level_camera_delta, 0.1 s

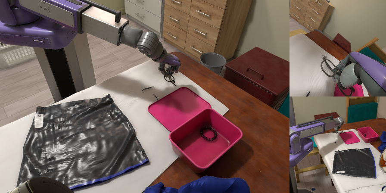R 106 616 784, 3 100 0, 86 -2 51, 0, tips 16 40 121, 23 57 122, 6 53 123, -8 28 68, -17 31 58. Camera 695, 0 69 72, 100 0 0

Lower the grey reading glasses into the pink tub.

R515483451499526497499t500508497i500498499m500494497r500500497l500500498
